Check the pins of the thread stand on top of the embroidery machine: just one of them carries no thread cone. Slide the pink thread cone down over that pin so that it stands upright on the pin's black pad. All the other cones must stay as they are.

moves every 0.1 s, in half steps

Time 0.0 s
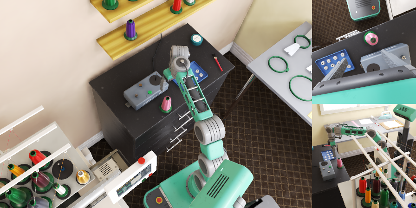C563 R545816444500600500414500449110e573757357

hold
R496494505504498500500
R488486512511496500500
R481478518521492503500
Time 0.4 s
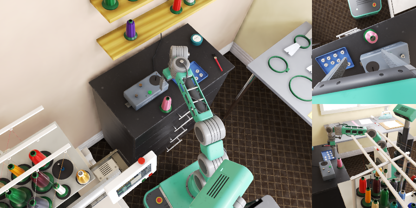C563 R544815446500600505415502447110e573756356

R475472522527488503500
R475470522533486506500
R478474521534486508500
R485480513534486513500
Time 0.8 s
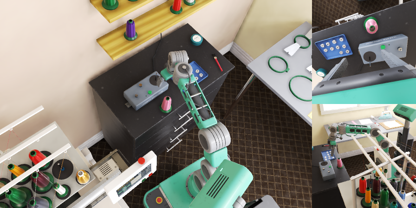C563 R539809450494596527420511441110e576753348

R490484507532486516500
R496492500531484518500
R502498496529484519500
R505502489528484521500
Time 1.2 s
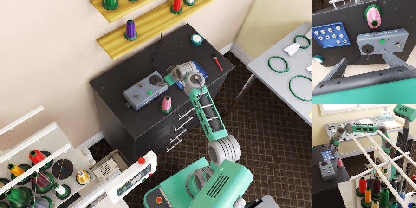C563 R538808451481588543425515436110e583751334

R509506484526484525500
R511512479524484526500
R516516474521484527475
R516520470521482527500
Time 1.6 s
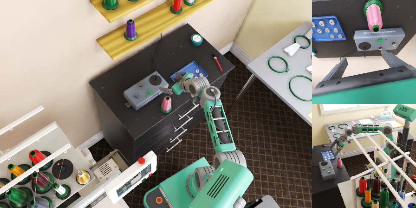C563 R541811446459573555430514430110e587751320

R517524466518482528500
R519526462516482529500
R518528460513482530500
R516530459512480532500
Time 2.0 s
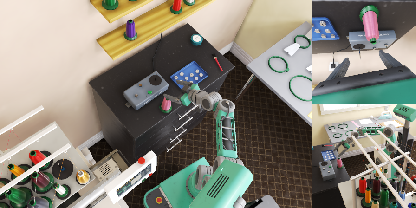C563 R545816438439556556437509423092e585753315

R514530458510480531500
R511528461509482530500
R505524463507484525500
R500518470505486519500
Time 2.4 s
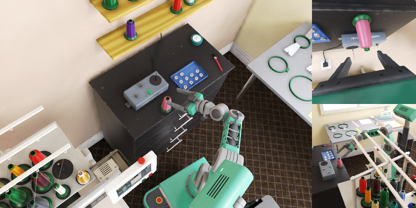C563 R547821430424539551445503416085e586754323

R499514478502490516500
R499508487500492511500
R500504496500496504500
hold
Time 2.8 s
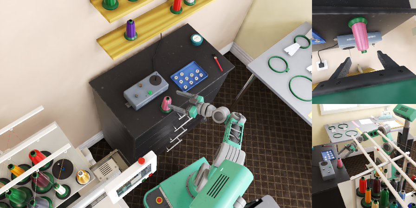C563 R546822428419534548449500414085e588755328

hold
hold
R489516506
R475530511
R466542518
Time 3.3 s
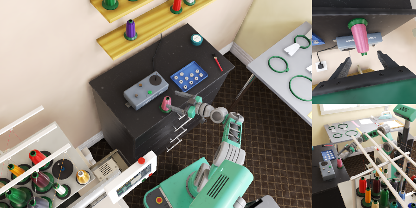C563 R544825429419534548449500414085e589756329

R465544520500500500460
R465544520500500500460
R469540517500500500460
R475530513
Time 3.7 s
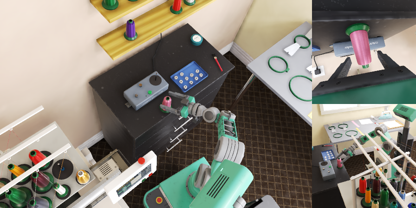C563 R537834433419534548449500414084e590758336

R481518509500502500460
R490510507501502498465
hold
hold
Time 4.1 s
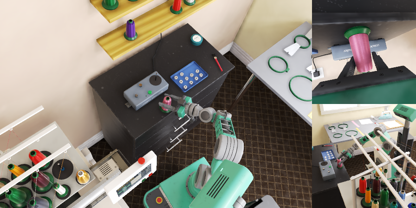C563 R534837434419534548449500414048e590758338

hold
hold
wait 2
R500474500
R498446499
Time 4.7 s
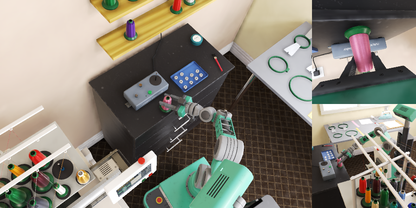C563 R534834434420534549448500414045e590758337

R493416495500498500500
R483400488500494500500
R464394478500492500500
R445400465499488502500
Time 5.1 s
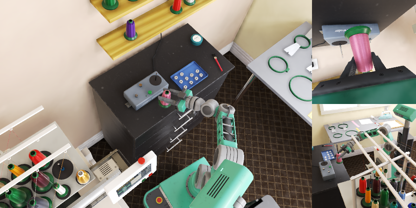C563 R529814431418535545452500412045e587754326

R434406456499486502500
R433412453500484500500
R430414450500482500500
R429416447500482500500
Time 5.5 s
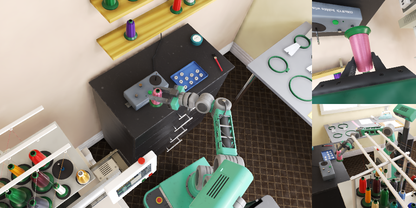C563 R515796421413535536462500408045e586752317

R428420444500480500500
R428420440502478501500
R426422439501478503500
R427424437499478502500
